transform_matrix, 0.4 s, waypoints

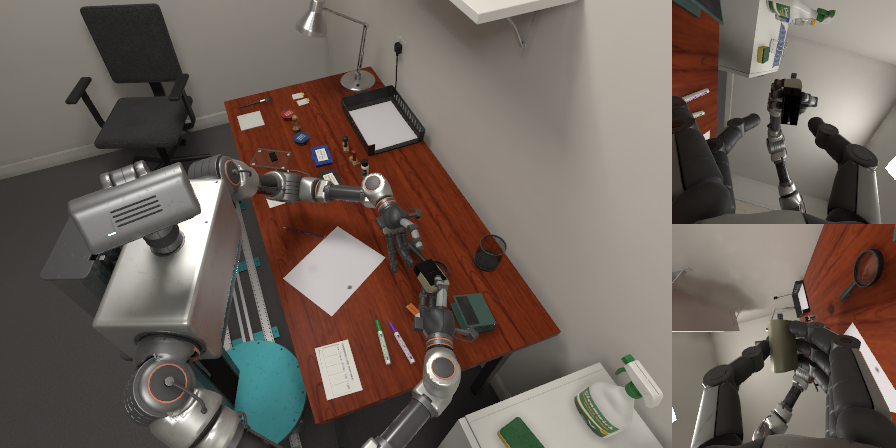R 625 49 251, 9 99 -11, -16 -10 -98, 25, tips 0 -23 144, 23 15 146, 0 20 146, -23 19 146. L 581 154 251, 40 -91 -13, 21 -5 98, 56, tips 0 38 145, 23 -103 129, 0 -36 147, -23 -102 129. Base. Camera 428 -478 1203, -5 61 -79, 100 1 -5
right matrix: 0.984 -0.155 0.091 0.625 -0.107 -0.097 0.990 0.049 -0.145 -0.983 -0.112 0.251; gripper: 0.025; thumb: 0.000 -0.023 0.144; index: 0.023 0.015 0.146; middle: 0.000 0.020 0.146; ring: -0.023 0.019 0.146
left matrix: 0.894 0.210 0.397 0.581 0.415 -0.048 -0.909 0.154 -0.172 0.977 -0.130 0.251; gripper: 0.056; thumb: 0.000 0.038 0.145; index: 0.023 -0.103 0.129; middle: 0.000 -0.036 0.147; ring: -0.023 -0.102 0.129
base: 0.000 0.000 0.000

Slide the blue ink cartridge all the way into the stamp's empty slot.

right matrix: 0.983 -0.158 0.090 0.625 -0.107 -0.098 0.989 0.049 -0.147 -0.983 -0.113 0.251; gripper: 0.010; thumb: 0.000 0.003 0.133; index: 0.023 0.002 0.140; middle: 0.000 0.005 0.141; ring: -0.023 0.004 0.141
left matrix: 0.893 0.210 0.397 0.581 0.415 -0.047 -0.909 0.154 -0.173 0.976 -0.129 0.251; gripper: 0.055; index: 0.023 -0.102 0.130; middle: 0.000 -0.035 0.147
base: 0.003 -0.008 0.125
